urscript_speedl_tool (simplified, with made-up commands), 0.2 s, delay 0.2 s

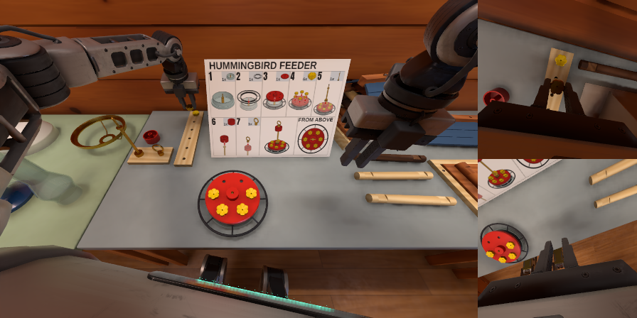R 228 249 195, 0 100 -1, 98 0 -17, 19. L -190 352 543, 0 98 21, 100 -1 1, 27. Base. Head 10 52. Camera 446, 0 78 62, 100 0 0

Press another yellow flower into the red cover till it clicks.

right: speedl(in_tool([0.000, 0.000, 0.000, 0.00, 0.00, 0.00]), a=5)
right: rq_move(211)
left: speedl(in_tool([0.001, 0.030, -0.230, 0.00, 0.00, 0.00]), a=5)
left: rq_move(255)
set_base([0.000, 0.000, 0.00])
set_head([0.00, 0.00])
